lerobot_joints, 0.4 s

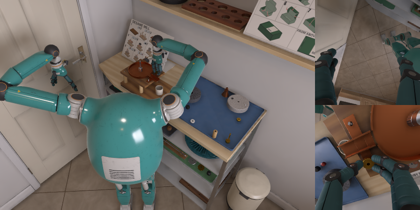R joints 104 56 -82 91 -76 87 -152, 496 -153 155, 0 0 -100, 88 47 0, 17, tips 0 -17 145, 12 16 146, -12 16 147. L joints 80 121 -49 131 -57 94 -74, 251 378 239, 0 -1 -100, -35 -94 1, 126, tips 0 75 145, 12 -74 147, -12 -74 147. Torso joints 480. Base. Camera -797 -186 1198, 69 2 -73, 2 -100 0
{"right_j1.pos": 104.0, "right_j2.pos": 56.0, "right_j3.pos": -81.5, "right_j4.pos": 91.0, "right_j5.pos": -75.9, "right_j6.pos": 87.4, "right_j7.pos": -151.6, "right_grip.pos": 13, "right_thumb_x.pos": 0.0, "right_thumb_y.pos": -17.4, "right_thumb_z.pos": 145.4, "right_index_x.pos": 11.5, "right_index_y.pos": 16.4, "right_index_z.pos": 146.5, "right_middle_x.pos": -11.5, "right_middle_y.pos": 16.4, "right_middle_z.pos": 147.0, "left_j1.pos": 80.1, "left_j2.pos": 121.2, "left_j3.pos": -49.3, "left_j4.pos": 131.4, "left_j5.pos": -56.8, "left_j6.pos": 93.8, "left_j7.pos": -74.3, "left_grip.pos": 100, "left_thumb_x.pos": 0.0, "left_thumb_y.pos": 75.1, "left_thumb_z.pos": 145.4, "left_index_x.pos": 11.5, "left_index_y.pos": -74.1, "left_index_z.pos": 146.5, "left_middle_x.pos": -11.5, "left_middle_y.pos": -74.1, "left_middle_z.pos": 146.5, "t1.pos": 480.0, "forward.pos": 0.0, "left.pos": 0.0, "turn_left.pos": 0.0}

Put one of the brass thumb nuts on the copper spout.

{"right_j1.pos": 103.4, "right_j2.pos": 55.9, "right_j3.pos": -81.7, "right_j4.pos": 91.3, "right_j5.pos": -76.4, "right_j6.pos": 86.8, "right_j7.pos": -151.4, "right_grip.pos": 1, "right_thumb_x.pos": 0.0, "right_thumb_y.pos": -7.1, "right_thumb_z.pos": 141.7, "right_index_x.pos": 11.5, "right_index_y.pos": 9.9, "right_index_z.pos": 144.3, "right_middle_x.pos": -11.5, "right_middle_y.pos": 7.2, "right_middle_z.pos": 143.8, "left_j1.pos": 80.1, "left_j2.pos": 121.2, "left_j3.pos": -49.3, "left_j4.pos": 131.4, "left_j5.pos": -56.8, "left_j6.pos": 93.8, "left_j7.pos": -74.3, "left_grip.pos": 100, "left_thumb_x.pos": 0.0, "left_thumb_y.pos": 75.2, "left_thumb_z.pos": 145.4, "left_index_x.pos": 11.5, "left_index_y.pos": -74.1, "left_index_z.pos": 146.5, "left_middle_x.pos": -11.5, "left_middle_y.pos": -74.1, "left_middle_z.pos": 146.5, "t1.pos": 480.0, "forward.pos": 0.0, "left.pos": 0.0, "turn_left.pos": 0.0}
